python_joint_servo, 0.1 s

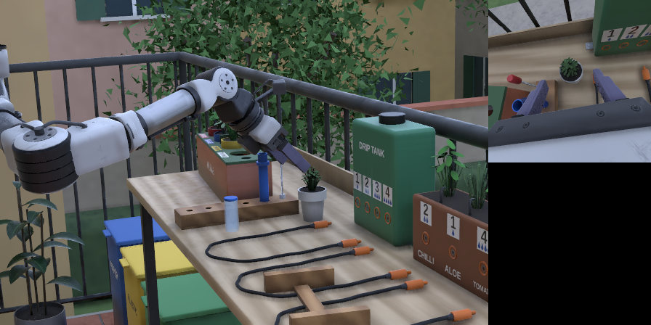R joints 77 80 -80 111 -113 62 25, 821 -146 127, 68 14 -72, 18 -98 -1, 78. Torso joints 641. Base. Camera 341 -1628 467, 24 95 -21, 96 -26 -5
arm.servo_j([1.341, 1.395, -1.404, 1.943, -1.973, 1.077, 0.440])
arm.gripper.move(0.078)
torso.move(0.641)
base.move(0.000, 0.000, 0.000)

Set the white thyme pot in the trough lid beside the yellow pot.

arm.servo_j([1.344, 1.389, -1.413, 1.946, -1.985, 1.071, 0.440])
